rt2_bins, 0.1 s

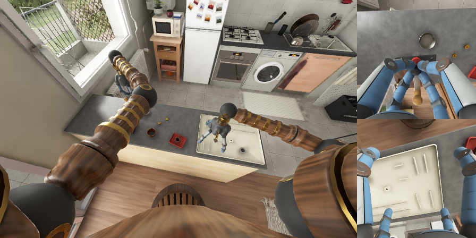R 485 -267 1089, 0 0 -100, 95 31 0, 195, tips 0 -110 179, 110 0 179, 0 109 179, -110 0 179. L 853 345 1170, -1 0 -100, 50 -86 0, 17, tips 0 17 178, 18 0 178, 0 -20 179, -19 1 179. Base. Camera 114 0 1866, 56 -3 -83, -4 -100 0

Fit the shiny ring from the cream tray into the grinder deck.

0 128 127 128 129 128 128 0 128 128 128 128 128 128 128 128 128 128 128 128 128 127 129 128 128 128 252 128 128 128 128 128 128 128 128 128 128 128 128 128 127 128
